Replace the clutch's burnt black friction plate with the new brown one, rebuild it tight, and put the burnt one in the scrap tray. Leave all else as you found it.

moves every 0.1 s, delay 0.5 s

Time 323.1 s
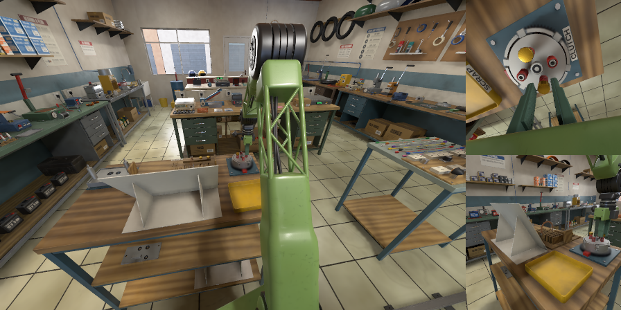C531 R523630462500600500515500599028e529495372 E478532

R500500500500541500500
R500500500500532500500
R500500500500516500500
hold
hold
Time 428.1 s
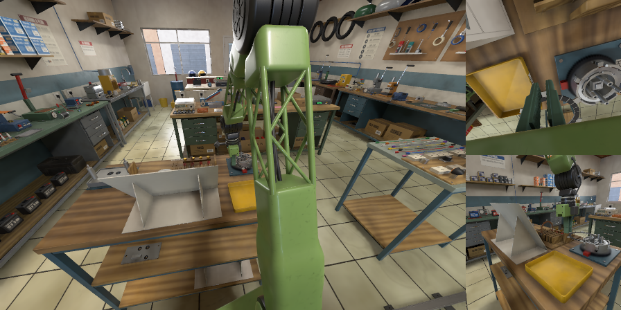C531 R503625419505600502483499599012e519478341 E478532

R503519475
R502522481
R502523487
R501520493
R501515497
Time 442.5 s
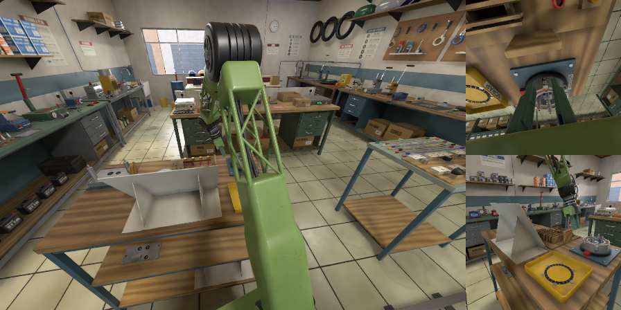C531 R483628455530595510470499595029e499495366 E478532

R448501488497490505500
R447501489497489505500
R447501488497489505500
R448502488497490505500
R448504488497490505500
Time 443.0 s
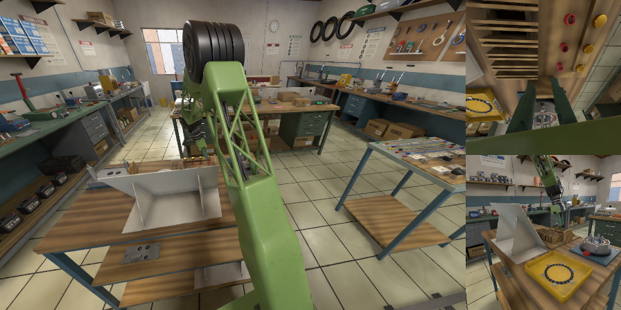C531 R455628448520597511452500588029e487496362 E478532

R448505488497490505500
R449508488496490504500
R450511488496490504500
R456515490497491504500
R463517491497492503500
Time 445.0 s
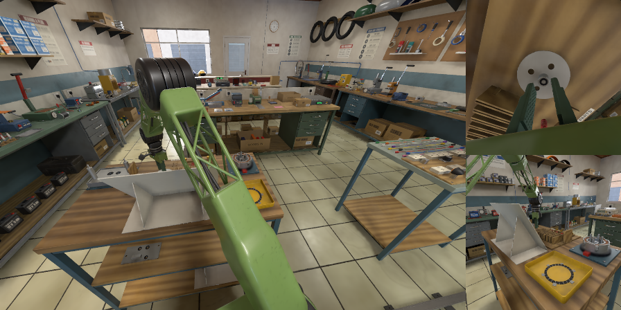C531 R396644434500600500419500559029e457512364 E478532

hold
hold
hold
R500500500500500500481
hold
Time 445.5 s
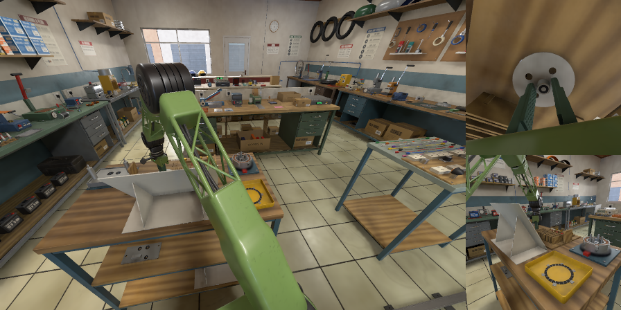C532 R396651434500600500419500559029e455515366 E478532

hold
hold
R500498500
R500488500
R500475500
R501460500
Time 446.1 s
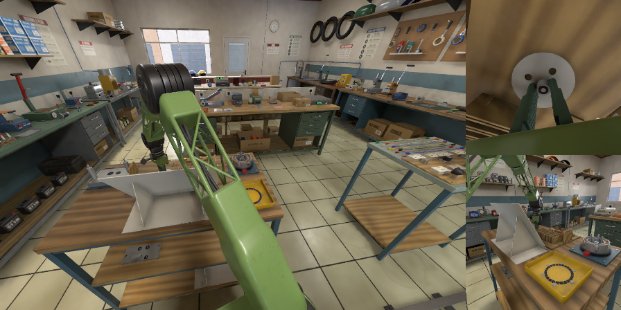C531 R396651434500600500419500559021e455515366 E478532

R502450500
R505445501
R509449502
R517464504
R526479506
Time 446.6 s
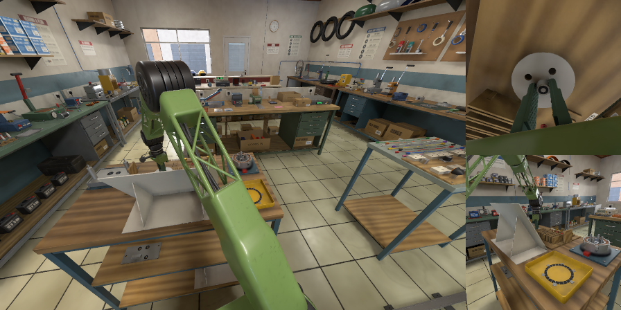C531 R396643434500600500419500559021e458511363 E478532

R538492508
R548498510500499500500
R554499511
R555500512
R554499512
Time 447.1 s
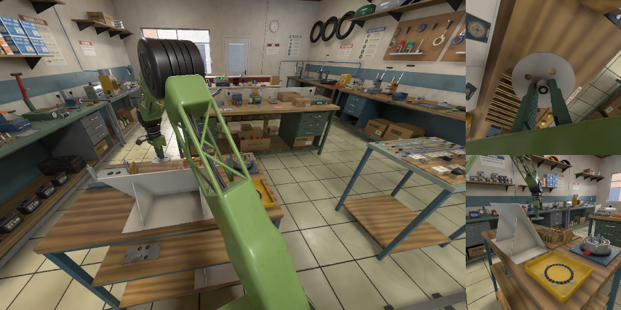C531 R402619436500600500419500559021e468501357 E478532

R555499512
R555500512
R555500512
R554499511
R554499512
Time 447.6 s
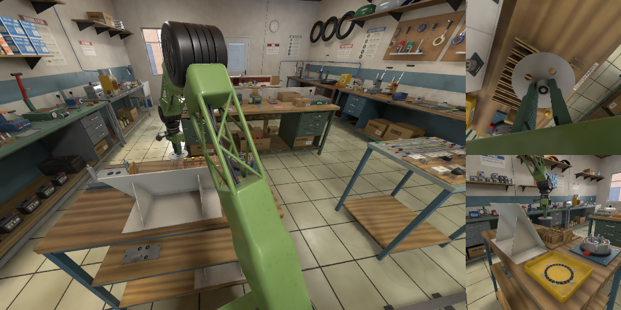C532 R428618441499600500419499558021e484495358 E478532

R555500512
R555499512
R555499512
R554500512
R554500512
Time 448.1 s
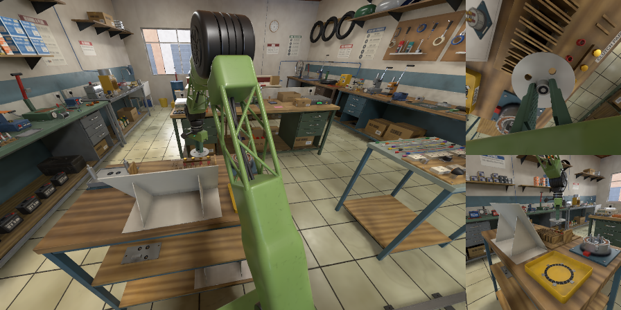C531 R458618448499600500419499558021e499491360 E478532

R554500511
R554502511
R552505511
R542512510
R529519507
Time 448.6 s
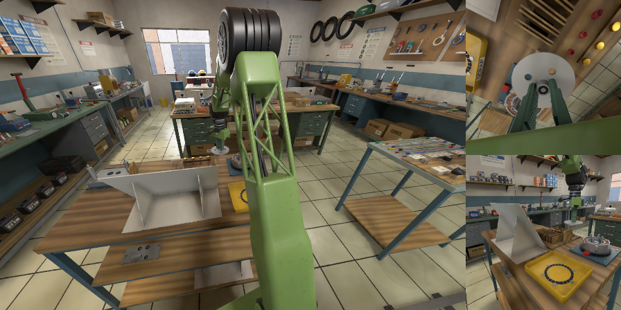C532 R488618455499600500419499558021e514490363 E478532

R514520504500499499500
R505515500
R501508499
hold
hold
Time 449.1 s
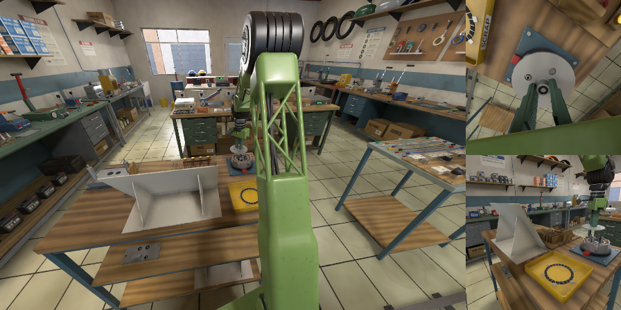C531 R514622461499600500419499558021e526492368 E478532

R499499500
hold
hold
R499502501500501500500
R499503501
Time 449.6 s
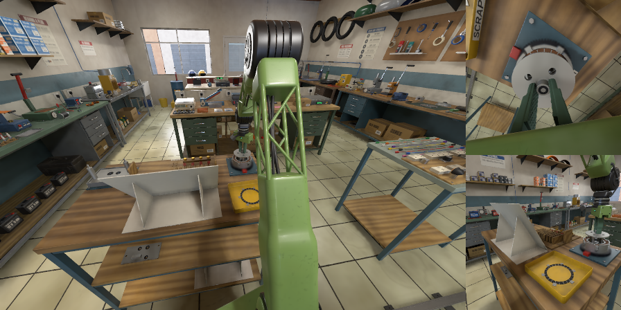C531 R516628461500600500418500558021e526493370 E478532

hold
R500500500
hold
hold
hold
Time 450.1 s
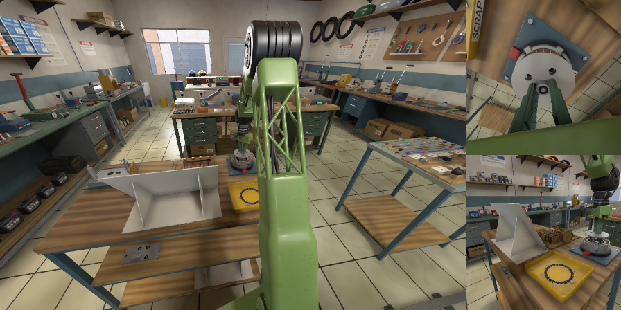C532 R516629461500600500419500558021e526494371 E478532

hold
hold
R501500499
R501500499500499500500
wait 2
R500502500
R499505500
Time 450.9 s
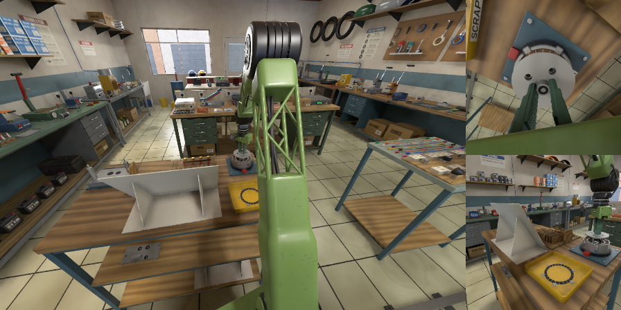C531 R516629461500600500419500558021e526494371 E478532

R499507501
R500509501
R500514500
R500516500
R500512500
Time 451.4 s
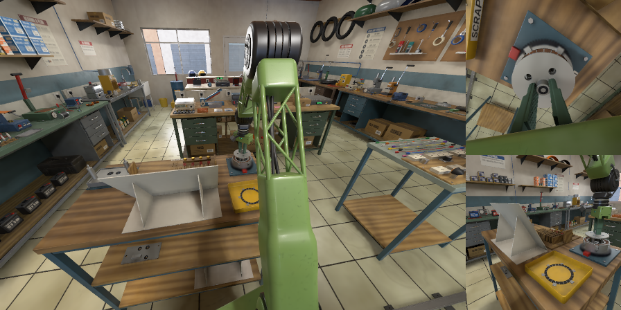C531 R516629461500600500418500558021e526494371 E478532

R500509500
R500504499
hold
hold
hold
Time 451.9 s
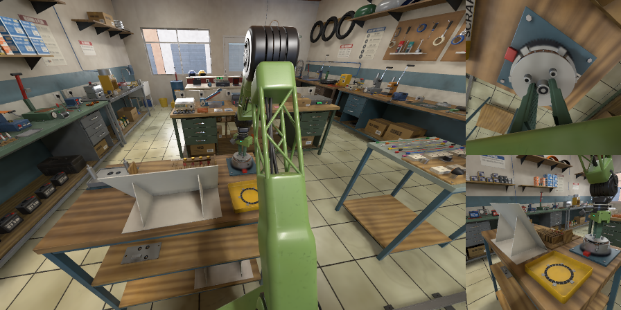C531 R516635461500600500418500558021e525497375 E478532

R500501500500500500510
R500501500500500500506
hold
hold
R500498500
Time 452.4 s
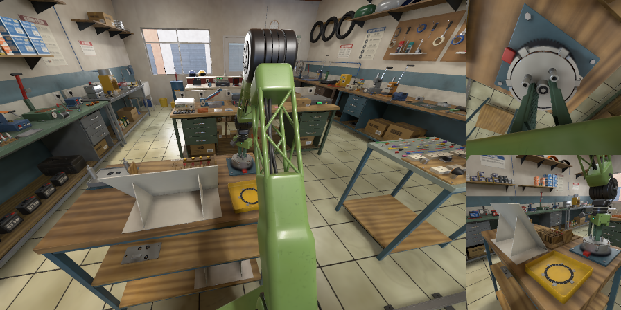C531 R516637461500600500418500558021e525497375 E478532

R500489500
R499480500500501500500
R493478499500506500500
R483482500500512500500
R469486499500521500500
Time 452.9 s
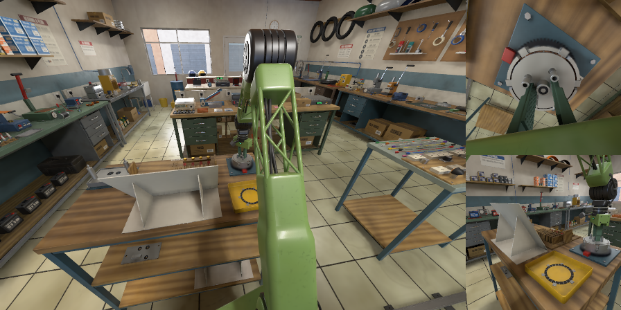C532 R516637461500600500418500558027e525497375 E478532

R457490498500529501500
R451494498500532501500
R450496498500532500500
R449498498500533500500
R450499498499533500500
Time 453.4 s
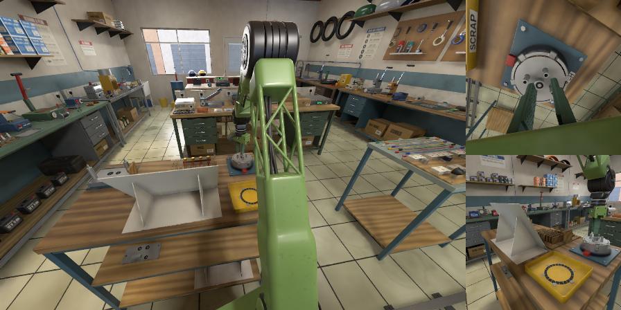C531 R509627461500600500430500572027e522494370 E478532

R451499498499533501500
R450500498500533501500
R449501497500533500500
R448502498500533500500
R448503498500534501500
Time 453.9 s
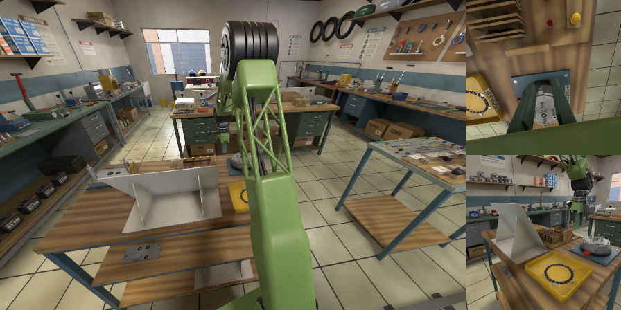C531 R482625459500600500484500599027e508495369 E478532

R449505498500535501500
R449509498500534500500
R452511498500532500500
R456514498500531501500
R463519498500528501500
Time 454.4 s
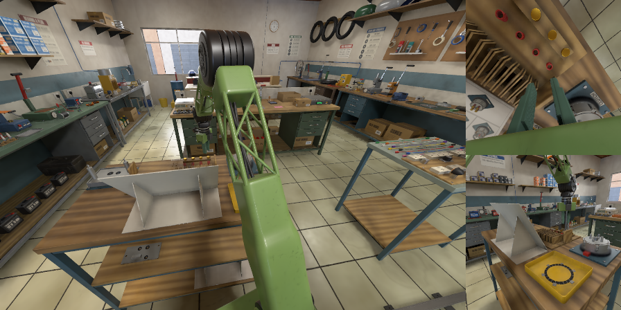C531 R454625458500600500545500589027e494499370 E478532

R469522498500525500500
R478526499500523500500
R485526500501521501500
R492522500501515501500
R497515499500509500500
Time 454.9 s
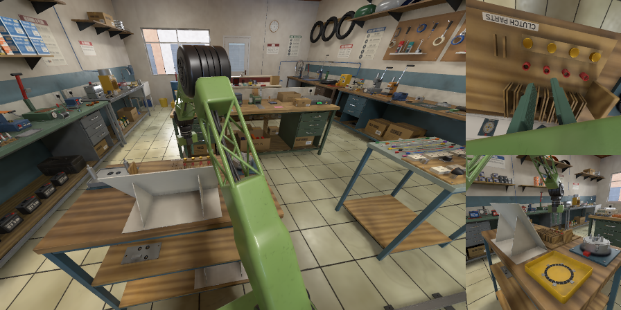C532 R429632457500600500588500548027e479507373 E478532

R500508500
R500502500500501500500
hold
hold
R500507500
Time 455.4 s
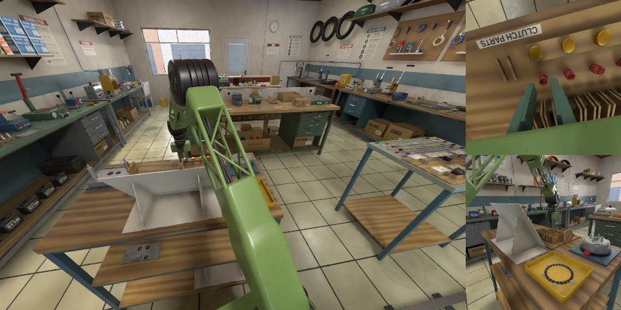C531 R422644457500600500598500518027e472513377 E478532

R500513500
R500514500
R500509500
R500504500
hold
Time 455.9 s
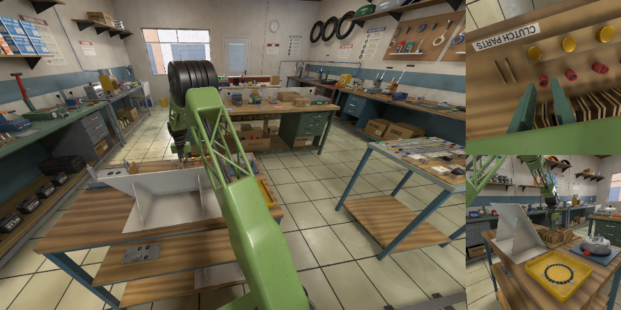C531 R422646457500600500599500517027e471514377 E478532

hold
R500500500500500500483
hold
hold
hold
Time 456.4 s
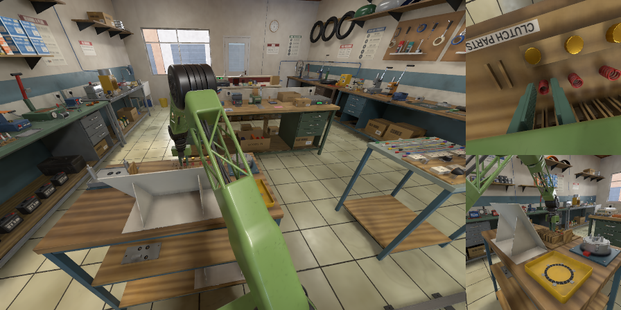C531 R422650457500600500599500517027e471516379 E478532

R500498500
R501488500
R502477500
R505467500
R509463500
R516464499
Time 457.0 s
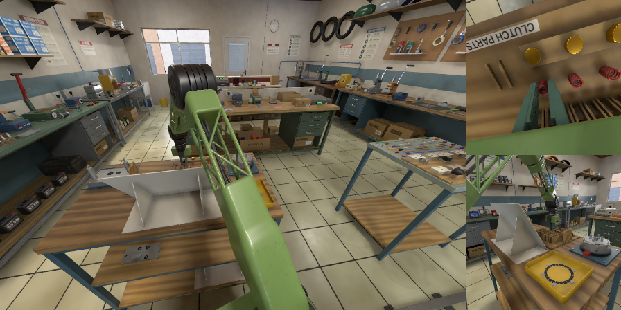C531 R422650456500600500599500517017e471516379 E478532

R522467499
R528473499
R533476499
R540480499
R545484498
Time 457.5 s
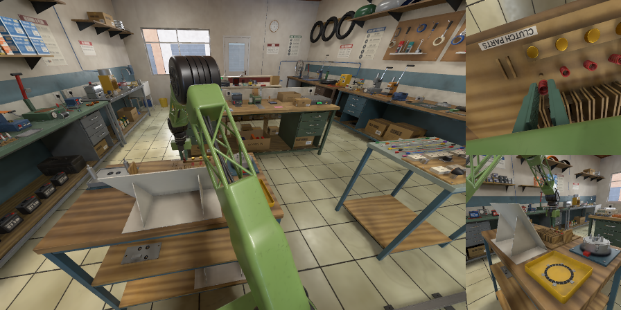C532 R425635456500600501599500517017e477508373 E478532

R550488498
R553492499
R555495499
R556497498
R556499498
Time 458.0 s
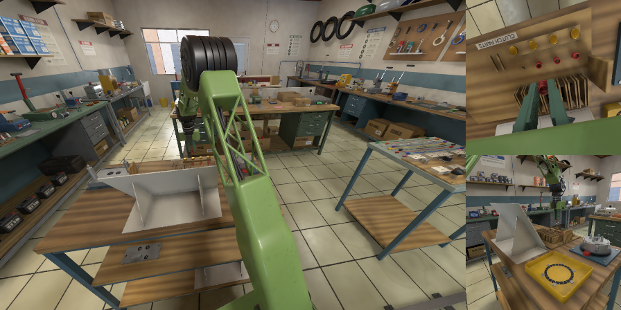C531 R443622456499600500599500517017e490498367 E478532

R557500498
R557501498
R556501498
R555503499
R554505499
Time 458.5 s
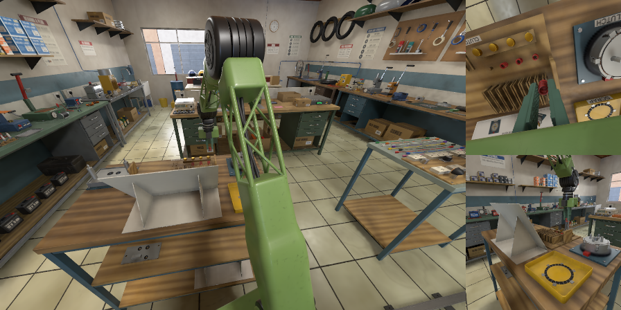C531 R475618455499600500599501517017e506492363 E478532

R547506498
R538508498
R524510499
R512510500
R504507500
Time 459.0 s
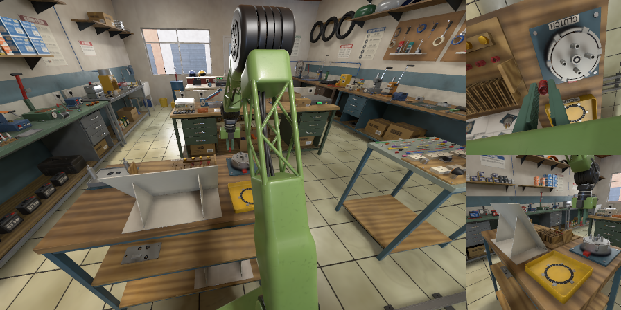C532 R503620454499600500599501517017e521489362 E478532

hold
hold
hold
R499507501
R498513501
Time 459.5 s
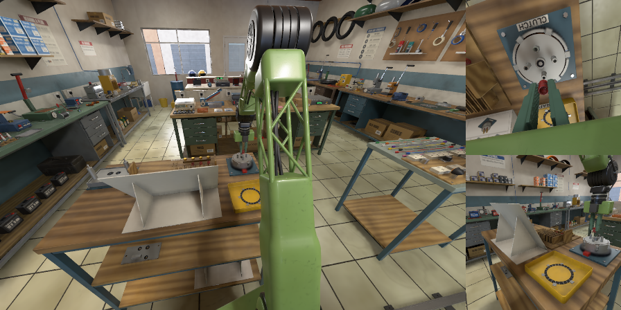C532 R517624454500600500599500517017e527489364 E478532

R499515501
R500513500
R500513500
R499513500
R500511500
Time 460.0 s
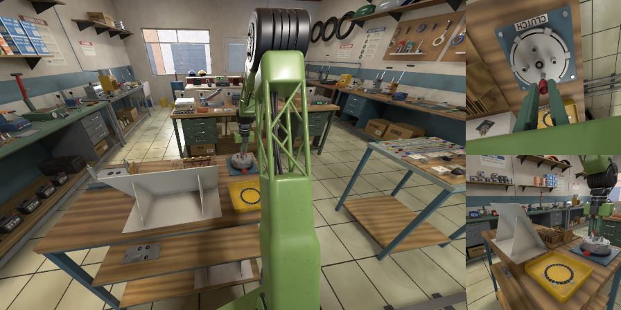C532 R517627454500600500599500517017e527490365 E478532

R500510500
R500506500
hold
hold
R500501500500500500510
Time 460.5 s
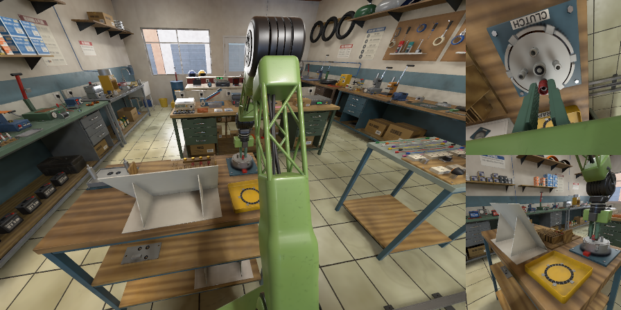C531 R517634454500600500599500517017e526493369 E478532

hold
hold
hold
R500498500
R500490500
R498481500
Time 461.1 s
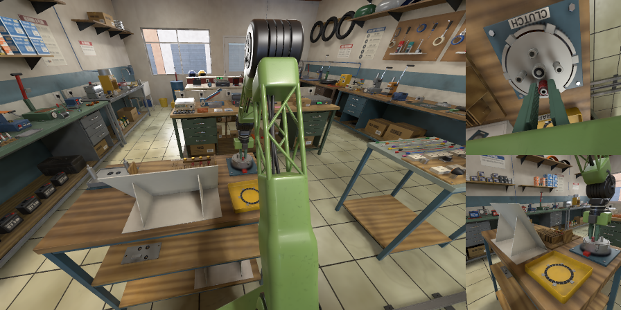C531 R517635454500600500599500517022e526493370 E478532

R490480500
R479485502
R464489503
R452491503
R446495503
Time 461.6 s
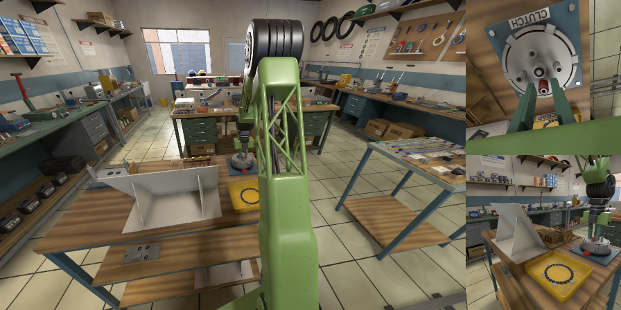C532 R517633454500600500599500517027e526492368 E478532

R445497503
R445498503
R445499504
R445501504
R445502503
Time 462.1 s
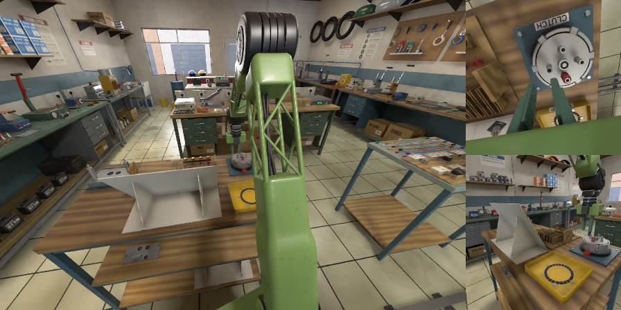C531 R499626455500600500599500517027e516492366 E478532

R446505503500500501500
R448509503
R452511503
R457514502
R464519502
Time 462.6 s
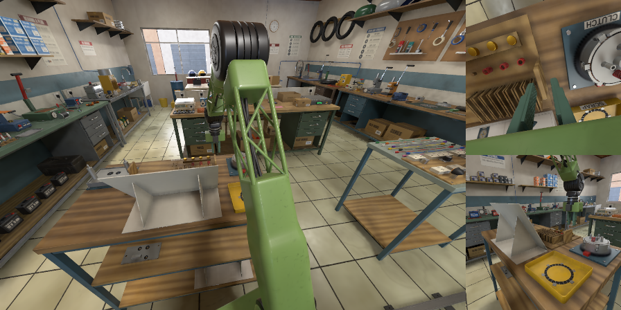C532 R469625457500600500599500517027e500496368 E478532

R471522502
R479524501
R486526501
R493522501
R497516500
